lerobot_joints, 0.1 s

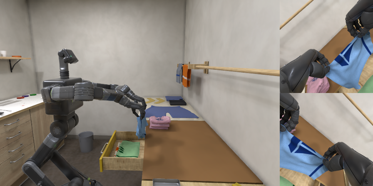R joints 101 32 -108 104 39 -62 87, 573 -86 1010, 27 2 -96, 96 7 27, 0, tips 17 44 122, 22 58 125, 4 58 125, -13 53 122, -28 55 110. L joints 77 39 -76 104 39 -62 55, 574 95 1012, 26 -8 -96, -92 27 -27, 0, tips 17 -44 122, 21 -59 125, 4 -57 125, -12 -53 122, -27 -55 109. Torso joints 322. Base. Camera 656 -1221 1390, -7 98 -18, 100 7 -1
{"right_j1.pos": 101.0, "right_j2.pos": 32.1, "right_j3.pos": -108.3, "right_j4.pos": 104.2, "right_j5.pos": 39.5, "right_j6.pos": -62.2, "right_j7.pos": 87.4, "right_grip.pos": 0, "right_thumb_x.pos": 17.1, "right_thumb_y.pos": 44.3, "right_thumb_z.pos": 121.5, "right_index_x.pos": 21.5, "right_index_y.pos": 58.2, "right_index_z.pos": 125.5, "right_middle_x.pos": 4.0, "right_middle_y.pos": 58.1, "right_middle_z.pos": 124.7, "right_ring_x.pos": -12.6, "right_ring_y.pos": 53.2, "right_ring_z.pos": 121.5, "right_little_x.pos": -27.7, "right_little_y.pos": 55.2, "right_little_z.pos": 109.6, "left_j1.pos": 76.6, "left_j2.pos": 38.9, "left_j3.pos": -76.4, "left_j4.pos": 104.0, "left_j5.pos": 39.0, "left_j6.pos": -61.6, "left_j7.pos": 55.2, "left_grip.pos": 0, "left_thumb_x.pos": 16.7, "left_thumb_y.pos": -44.1, "left_thumb_z.pos": 121.9, "left_index_x.pos": 21.2, "left_index_y.pos": -58.7, "left_index_z.pos": 125.3, "left_middle_x.pos": 4.0, "left_middle_y.pos": -57.4, "left_middle_z.pos": 124.7, "left_ring_x.pos": -12.1, "left_ring_y.pos": -52.8, "left_ring_z.pos": 122.0, "left_little_x.pos": -27.1, "left_little_y.pos": -55.0, "left_little_z.pos": 109.1, "t1.pos": 322.0, "forward.pos": 0.0, "left.pos": 0.0, "turn_left.pos": 0.0}

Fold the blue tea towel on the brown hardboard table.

{"right_j1.pos": 100.7, "right_j2.pos": 31.1, "right_j3.pos": -107.9, "right_j4.pos": 101.9, "right_j5.pos": 38.8, "right_j6.pos": -61.4, "right_j7.pos": 86.8, "right_grip.pos": 0, "right_thumb_x.pos": 17.2, "right_thumb_y.pos": 54.7, "right_thumb_z.pos": 117.2, "right_index_x.pos": 20.7, "right_index_y.pos": 48.0, "right_index_z.pos": 122.0, "right_middle_x.pos": 4.3, "right_middle_y.pos": 53.7, "right_middle_z.pos": 122.8, "right_ring_x.pos": -12.6, "right_ring_y.pos": 53.1, "right_ring_z.pos": 121.6, "right_little_x.pos": -27.6, "right_little_y.pos": 56.0, "right_little_z.pos": 109.6, "left_j1.pos": 76.6, "left_j2.pos": 38.8, "left_j3.pos": -76.1, "left_j4.pos": 102.0, "left_j5.pos": 38.7, "left_j6.pos": -59.6, "left_j7.pos": 54.0, "left_grip.pos": 0, "left_thumb_x.pos": 17.4, "left_thumb_y.pos": -56.1, "left_thumb_z.pos": 116.8, "left_index_x.pos": 20.4, "left_index_y.pos": -47.8, "left_index_z.pos": 121.2, "left_middle_x.pos": 4.2, "left_middle_y.pos": -52.8, "left_middle_z.pos": 122.6, "left_ring_x.pos": -12.1, "left_ring_y.pos": -52.7, "left_ring_z.pos": 122.0, "left_little_x.pos": -27.2, "left_little_y.pos": -54.9, "left_little_z.pos": 109.1, "t1.pos": 322.0, "forward.pos": 0.0, "left.pos": 0.1, "turn_left.pos": 0.0}
